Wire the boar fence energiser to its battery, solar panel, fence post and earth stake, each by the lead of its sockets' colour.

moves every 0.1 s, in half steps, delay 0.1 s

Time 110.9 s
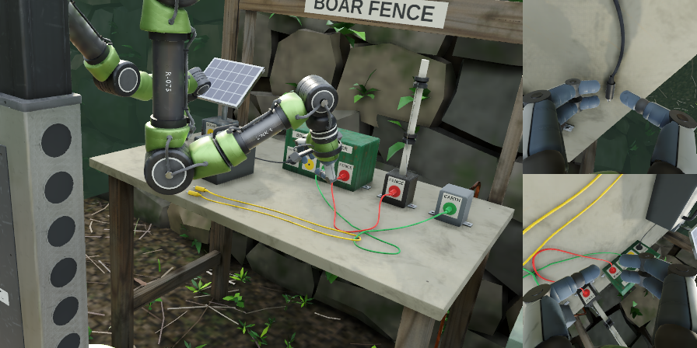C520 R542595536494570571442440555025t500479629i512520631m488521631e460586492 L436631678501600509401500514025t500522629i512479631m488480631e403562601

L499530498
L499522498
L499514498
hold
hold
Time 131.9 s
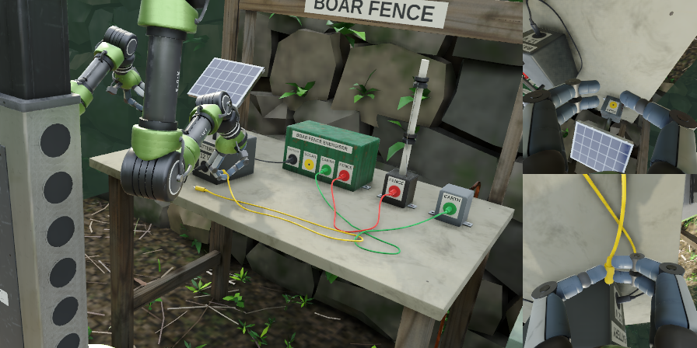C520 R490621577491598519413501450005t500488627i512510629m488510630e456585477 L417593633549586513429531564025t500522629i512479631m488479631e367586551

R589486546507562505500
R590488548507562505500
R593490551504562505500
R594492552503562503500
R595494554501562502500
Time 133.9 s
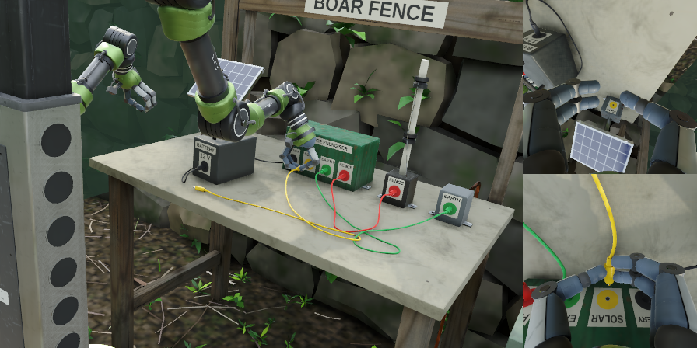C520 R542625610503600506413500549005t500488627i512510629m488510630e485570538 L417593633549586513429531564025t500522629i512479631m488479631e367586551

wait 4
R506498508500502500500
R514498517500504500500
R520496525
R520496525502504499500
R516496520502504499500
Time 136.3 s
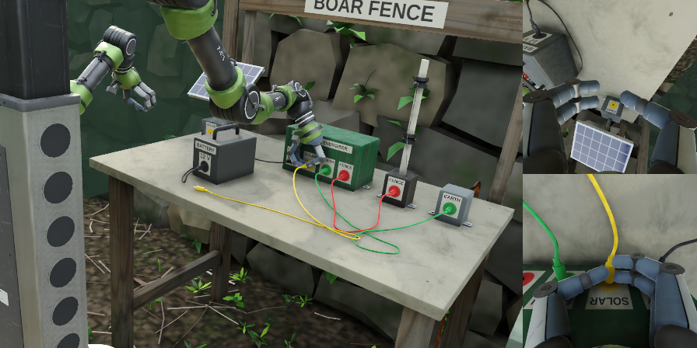C520 R548625618504600505415500552003t500490625i512510630m488510630e491560549 L417593633549586513430531564025t500522629i512479631m488479631e367586551

hold
R510496512
hold
hold
hold
R505496506t500515490i500485491m500483490
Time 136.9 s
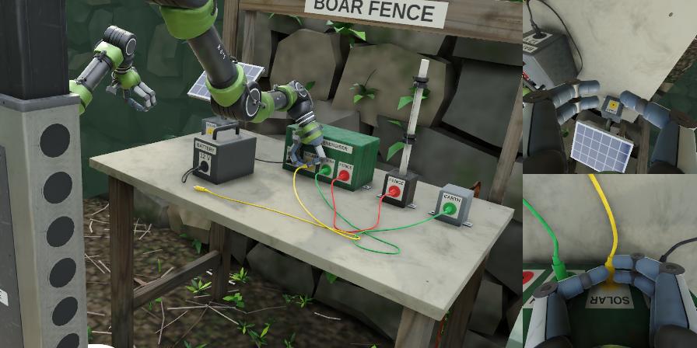C520 R548625618504600505414501552003t500490625i512510630m488510630e491560549 L417593633549586513430531564025t500522629i512479631m488479631e367586551

R500496500t500512493i500487493m500486492
R497496497t500508496i500490495m500489494
R496496495t500505499i500493497m500492496
Rt500502500i500496498m500494497
Rt500500501i500497498m500496498
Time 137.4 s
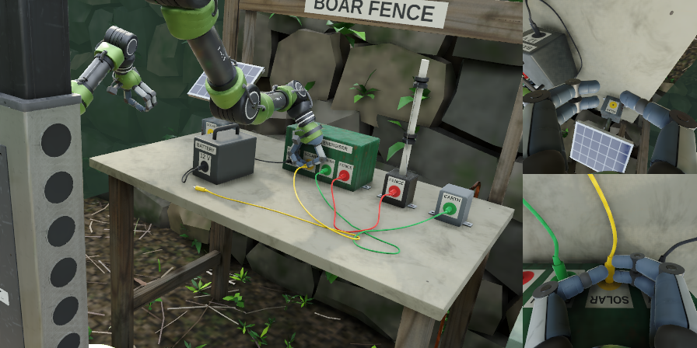C520 R548625618504600506414500552004t500489626i512511630m488510631e490561548 L418593633549586513429531564025t500522629i512479631m488479631e367586551

Rt500500501i500498499
hold
Rm500497498
hold
Rt500501500i500499499m500498499
Rt500500499i500499500m500500501
Rt500498500i500502500m500502500
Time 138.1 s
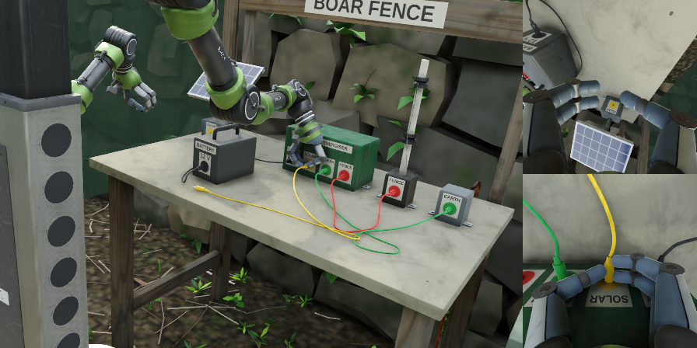C520 R548624618504600505415501552006t500487627i512511631m488511631e490562548 L417593633549586513429531564025t500522629i512479631m488479631e367586551

Rt500497500i500503500m500503500
Rt500496501i500505500m500504500
Rt500492501i500509500m500509500
Rt500494501i500507500
Rt500496501
hold
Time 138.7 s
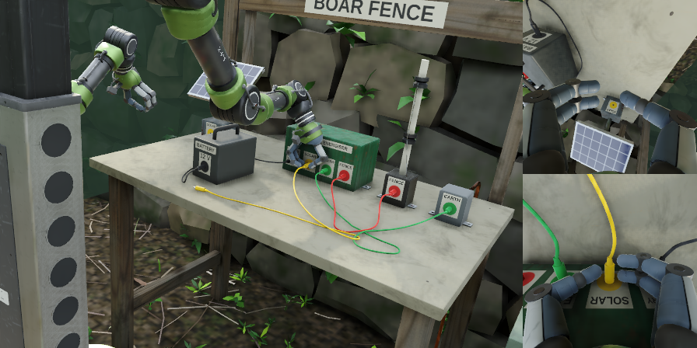C520 R548625618504600505415500552023t500479629i512519631m488519631e490562548 L417593633549586513429531564025t500522629i512479631m488479631e367586551

hold
R497494497
R496486495
R496474493
R494460489
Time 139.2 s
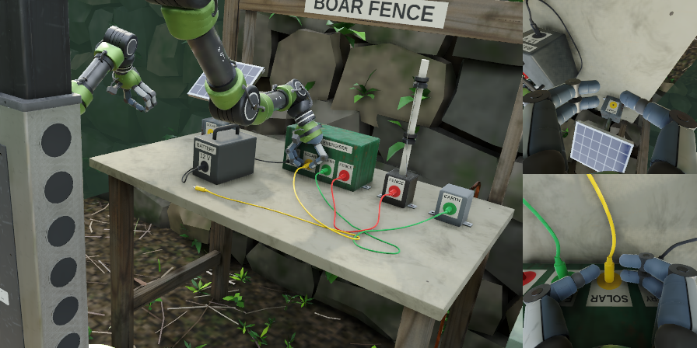C520 R548623617504600505415500552024t500479629i512520631m488521631e490562547 L417593633549586513429531564025t500522629i512479631m488479631e367586551

R491450486
R490442485
R490438485
R490436485
R491446486
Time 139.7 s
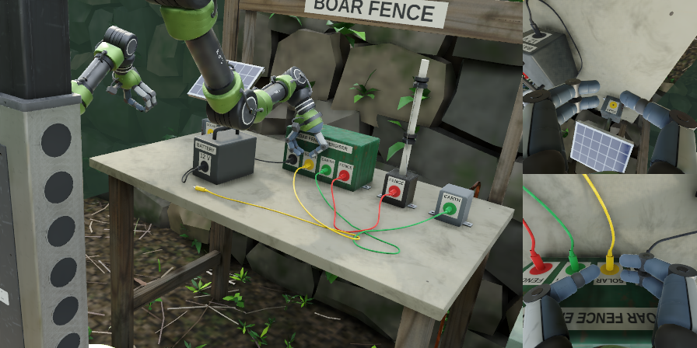C520 R546612615504600506415500552024t500479629i512520631m488521631e489565545 L417593633549586513429531564025t500522629i512479631m488479631e367586551

hold
hold
hold
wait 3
R499494498 L499496498
R499484498e501486502 L499486498e503486503
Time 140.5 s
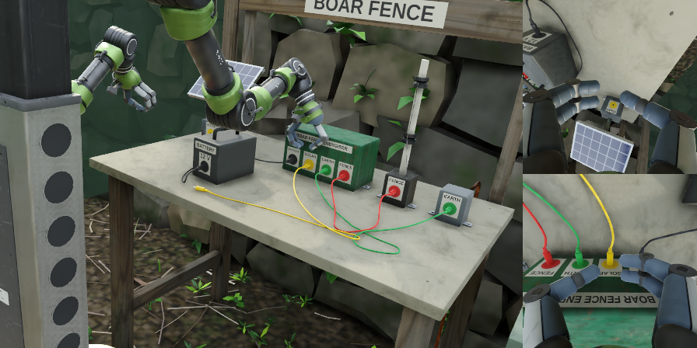C520 R545608614504600505415500552024t500479629i512520631m488521631e488565544 L417593633549586513429531564025t500522629i512479631m488479631e367586551

R500470497e500472500 L499472498e503472503
R500454497e501456502 L499456498e503458503
R499442496e501448502 L499442496e504450507
R497436497e501444502 L499436496e505446509
R499436498e501442502 L500436497e505446509
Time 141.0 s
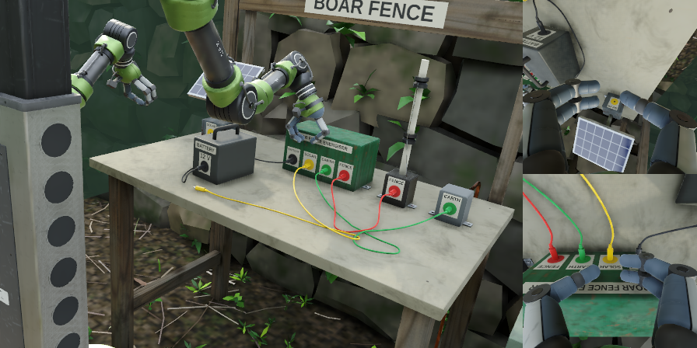C520 R546600614504600505415500552024t500479629i512520631m488521631e488557544 L417586633549586513429531564025t500522629i512479631m488479631e368579551

R499442498e501444502 L499442498e502446506
R499446498e501444502 L499446498e504446505
R499446498e501444502 L499446498e503446503
R499446498e501444502 L499446498e503446503
R499446498e501444502 L499446498e503446503
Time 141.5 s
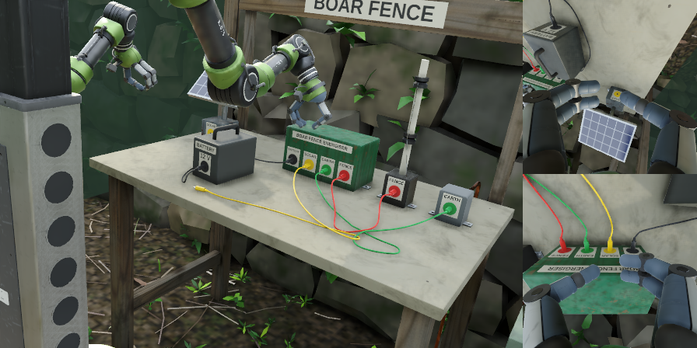C520 R545589614504600505415500552024t500479629i512520631m488521631e488546545 L417574633549586513429531564025t500522629i512479631m488479631e368568552

R499446498e501444502 L499448498e503446503
R499446498e501444502 L499448498e501446502
R500444497e501444502 L499446498e503446503
R500446497e501444502 L500446497e503446503
R500452497e500446500 L500452497e500446500
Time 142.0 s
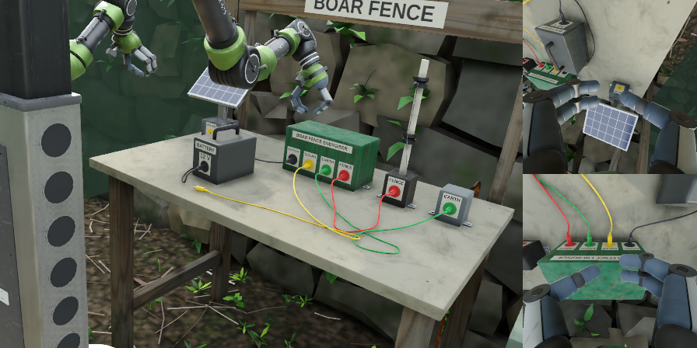C520 R545578614504600505415500552024t500479629i512520631m488521631e488536545 L417564633549586513429531564025t500522629i512479631m488479631e368557552

R499466498e500452500 L500466497e497452497
hold
L497492497
hold
hold
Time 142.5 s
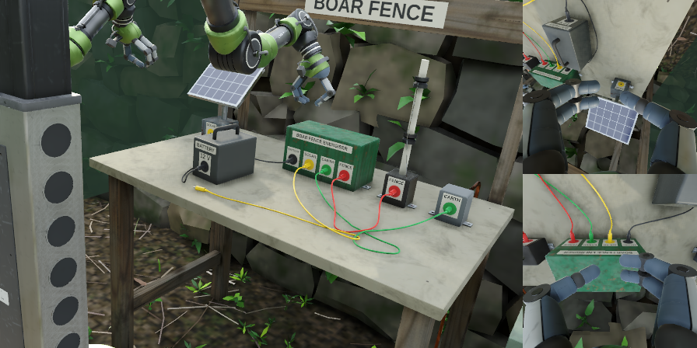C520 R545573614504600505415500552024t500479629i512520631m488521631e488530544 L417559633549586513429531564025t500522629i512479631m488479631e367551550

hold
hold
L495484494503500497500
L492472491506498495500
L496464488507492489500
L506462488505486481500
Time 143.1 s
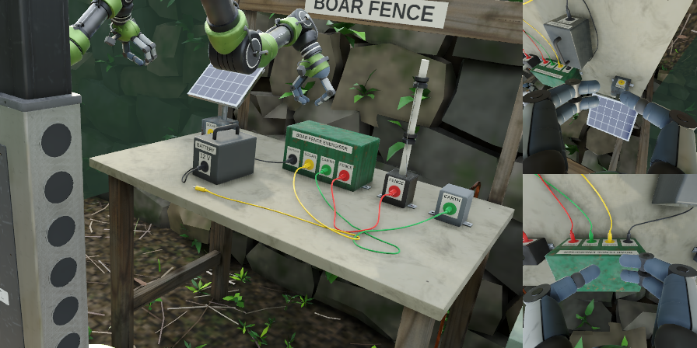C520 R545573614504600505415500552024t500479629i512520631m488521631e488530544 L417555632551585516429531564025t500522629i512479631m488479631e367551549

L518464488501480473500
L528466487499476467500
L541470487494474464500
L551476484490472459500
L563482482484468459500
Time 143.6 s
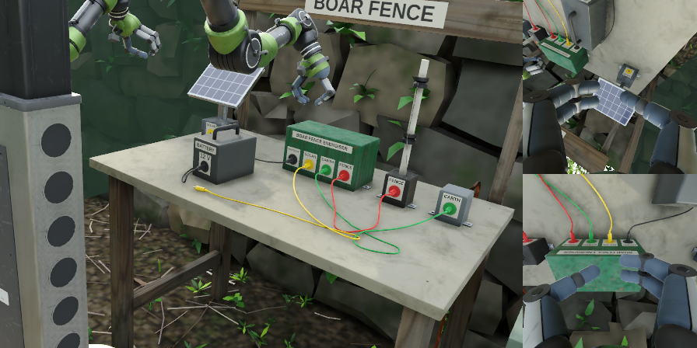C520 R545573614504600505415500552024t500479629i512520631m488521631e488530544 L423549630565572524428547551025t500522629i512479631m488479631e365551547

L570486479480466457500
L577492474475466456500
L581500470469466456500
L583508463463464458500
L582514459458462462500
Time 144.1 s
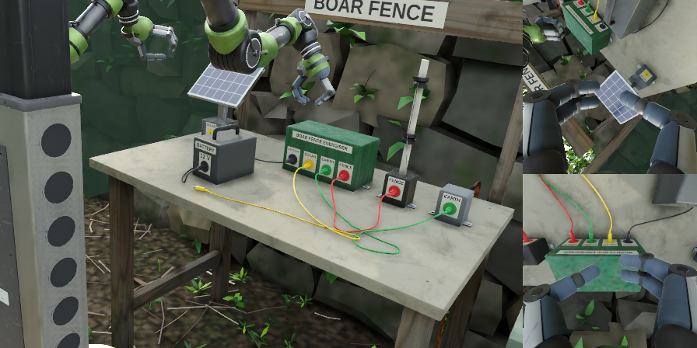C520 R545573614504600505415500552024t500479629i512520631m488521631e488530544 L440548626578555530438574524025t500522629i512479631m488479631e364551547

L580522453455462467500
L578528447452462472500
L574536442450462479500
L569542436448462483500
L565548431447462489500
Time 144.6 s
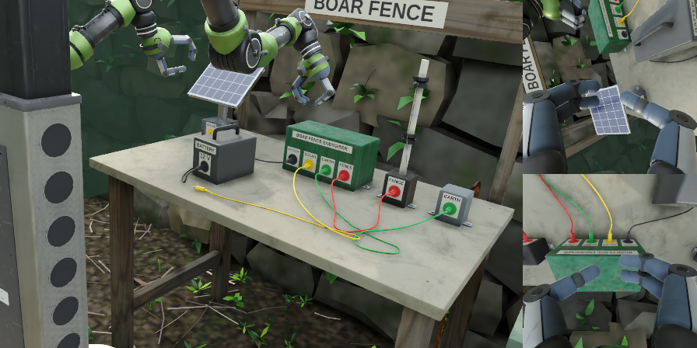C520 R546573614504600505415500552024t500479629i512520631m488521631e488530544 L456554616579551534452586481025t500522629i512479631m488479631e364551548

L559556426447462495500
L554564420444462501500
L548572417445462509500
L541582415446462516500
L533590414449464523500
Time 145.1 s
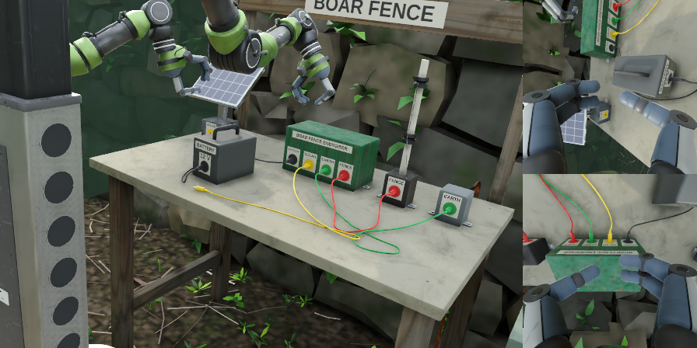C520 R546573614504600505415500552024t500479629i512520631m488521631e488530544 L467567600569565533463570440025t500522629i512479631m488479631e367551550

L526598414452466529500
L520604417454468535500
L516610422460472540500
L511614429464476545500
L506614438471480547500
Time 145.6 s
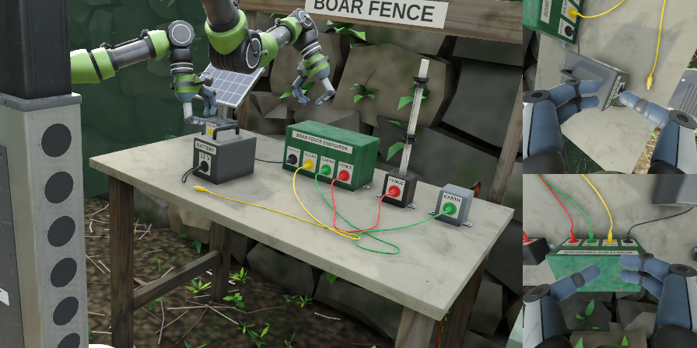C520 R546573614504600505415500552024t500479629i512520631m488521631e488530544 L471589584543587523466539415025t500522629i512479631m488479631e375551553

L504614448474486547500
L500610459480494545500
L500604469483500542500
L499594477485502538500
L500582484488502536500
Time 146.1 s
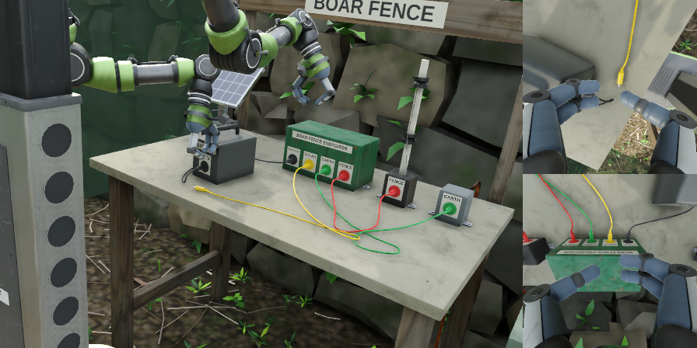C520 R546573614504600505415500552024t500479629i512520631m488521631e488530544 L471612576513599511462515409025t500522629i512479631m488479631e389548558

L500564490490502532500
L499548496492502528500
L501534502491502523500
L501522502493500516500
hold
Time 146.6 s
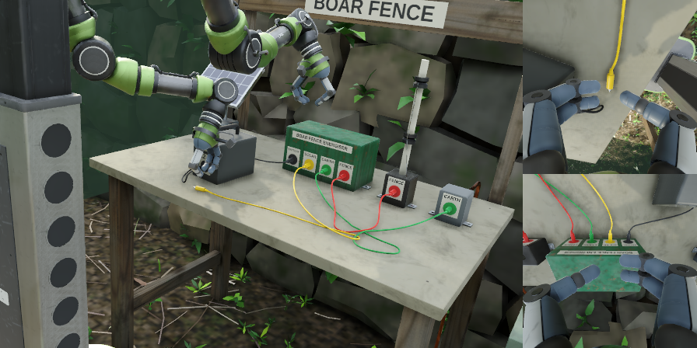C520 R546573614504600505415500552024t500479629i512520631m488521631e488530544 L471622574495600505459503409025t500522629i512480631m488479631e402544561

hold
hold
L496500501498500501500
hold
Li500499500
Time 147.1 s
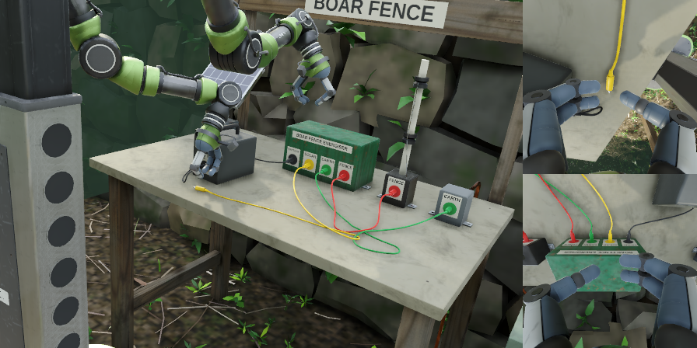C520 R546573614504600505415500552024t500479629i512520631m488521631e488530544 L471623574492600504459501409025t500522629i512480631m488479631e404543562

hold
L497508500
L496524501497496500500
L494538502497494500500
L494546502498494501500
L494548502
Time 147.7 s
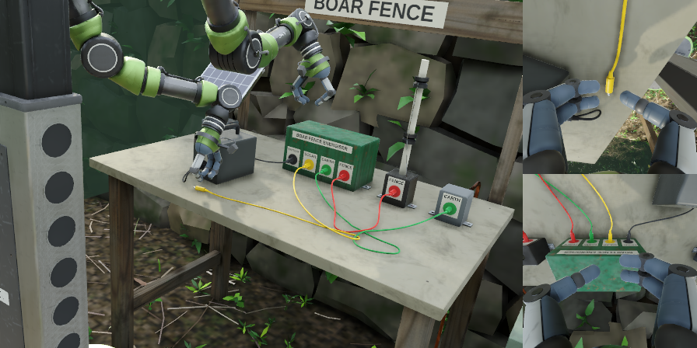C520 R546573614504600505415500552024t500479629i512520631m488521631e488530544 L471627574492600503461500408025t500522629i512479631m488479631e405542563

L496544501
L496538501
L497528500499498498500
L497520500
hold
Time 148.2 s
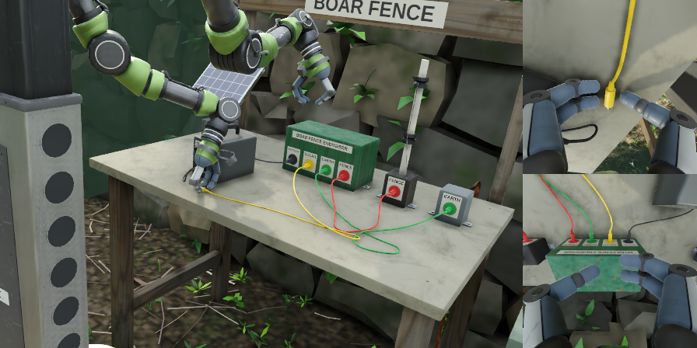C520 R546573614504600505415500552024t500479629i512520631m488521631e488530544 L471634574492600503462500407025t500521629i512479630m488479631e408540564

hold
Lt500501502i500500501
hold
Lt500500501i500501500m500502499
Lt500497500i500502500m500503499
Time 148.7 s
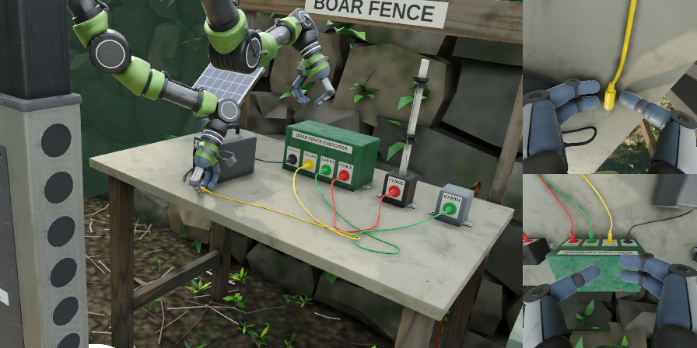C520 R545573614504600505415500552024t500479629i512520631m488521631e488530544 L471634574492600502462499407025t500521628i512479630m488479631e409540564

R499498498 Lt500495498i500504499m500505498
Lt500495498
Lt500496499i500504500m500504499
Lt500497500
Lm500502500
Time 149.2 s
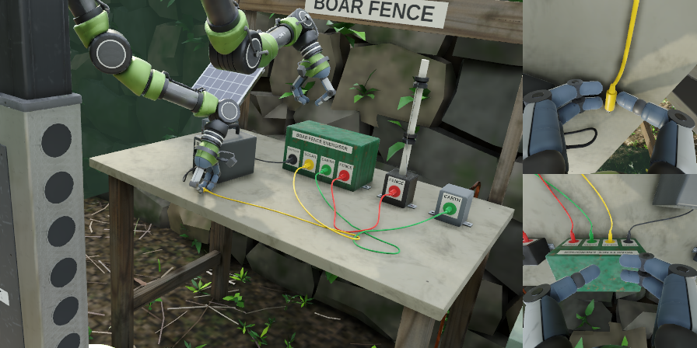C520 R546573614504600505415500552024t500479629i512520631m488521631e488530544 L471635575492600503463500407015t500516626i512483628m488484629e409540564

Lt500498501i500502501m500502500
Lt500498501i500503501m500502500
Lm500502500
Lt500498500i500503501m500503499
Lt500497500i500503501m500504499
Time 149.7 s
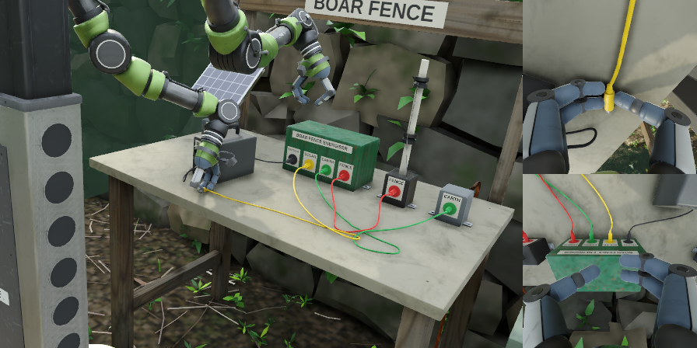C520 R546573614504600505415500552024t500479629i512520631m488521631e488530544 L471635574493600503463500407009t500513626i512486627m488487629e409540564

L493494498t500494497i500505499m500506497
L491484495t500494497m500506497
L484472490497494500500t500493497i500505499m500507497
L479462486496488495500i500506498
L468456483494482492500t500493497m500507497
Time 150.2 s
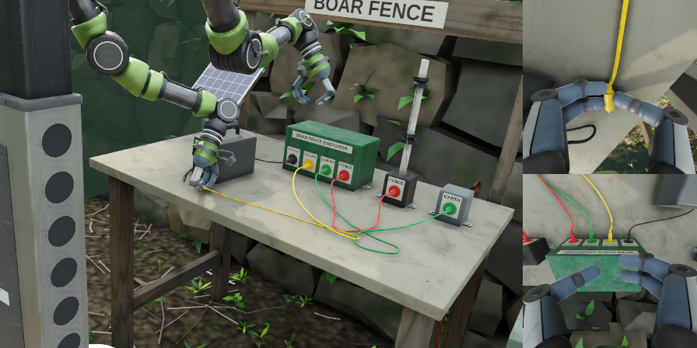C520 R546573614504600505415500552024t500479629i512520631m488521631e488530544 L470633574492600502464499407006t500511625i512488628m488488629e404543563

L458452480491476489500m500508497
L448448481490472488500i500506498
L444448481489468486500t500493496
L440448484487466485500
L441450488487464485500
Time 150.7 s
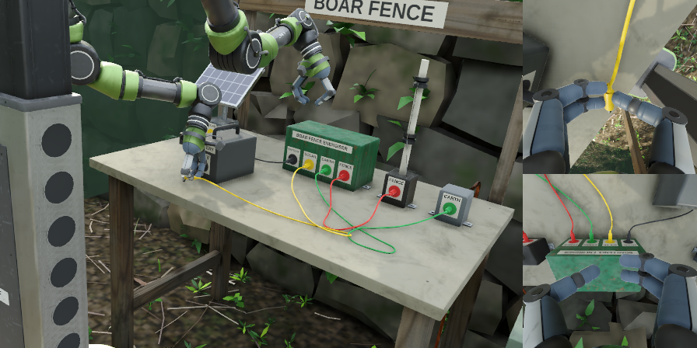C520 R546573614504600505415500552024t500479629i512520631m488521631e488530544 L461623570501600495481496402005t500511626i512489629m488488630e384549557

L444452494487464485500
L444454501487462485500
L449456508487462485500
L452458514486462483500
L455460521486462483500
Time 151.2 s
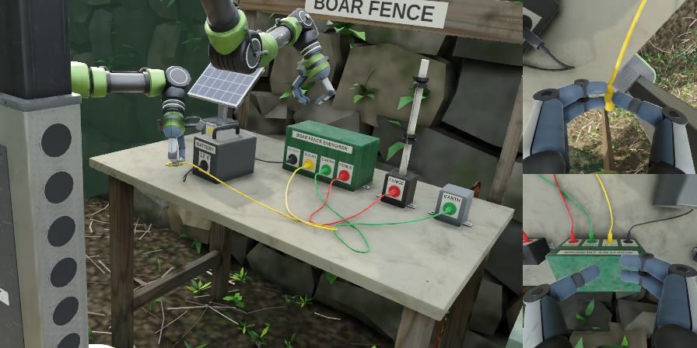C520 R546573614504600505415500552024t500479629i512520631m488521631e488530544 L452614570513599489504488401005t500511626i512489629m488488630e369551551

L459460529486462483500
L464462535487462485500
L467464542487462485500
L472464548487462485500
L476466556487462485500
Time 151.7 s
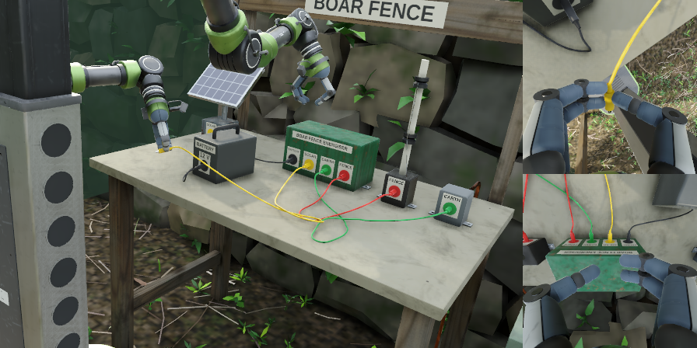C520 R546573614504600505415500552024t500479629i512520631m488521631e488530544 L444606577529594485530476408005t500511626i512489629m488488630e359550542

L481468562487462485500
L484468569487462485500
L489470576487462485500
L495470582487464485500
L498474587487464485500
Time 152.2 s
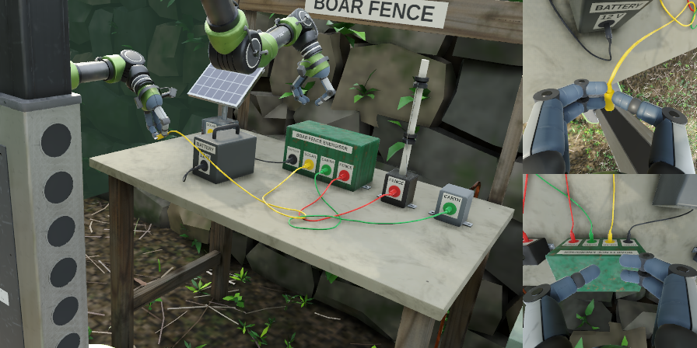C520 R546573614504600505415500552024t500479629i512520631m488521631e488530544 L441599590543589485549463421005t500511626i512489629m488488630e361550540

L502476591490464485500
L507478595490466485500
L510480595491468486500
L513484585491474489500
L513490572495482494500
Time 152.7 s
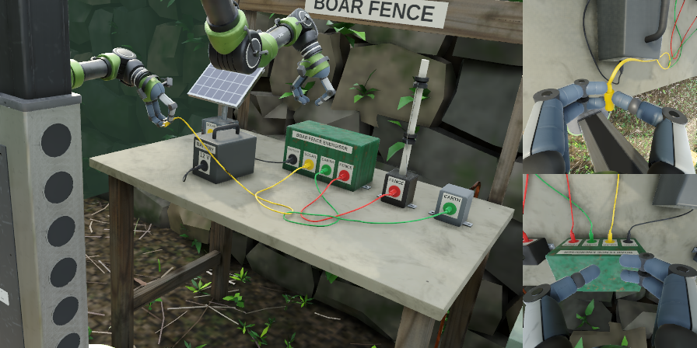C520 R546573614504600505415500552024t500479629i512520631m488521631e488530544 L442595609555583490562452438005t500511626i512489629m488488630e366551548

L510494551497490497500
L507498531
hold
hold
hold
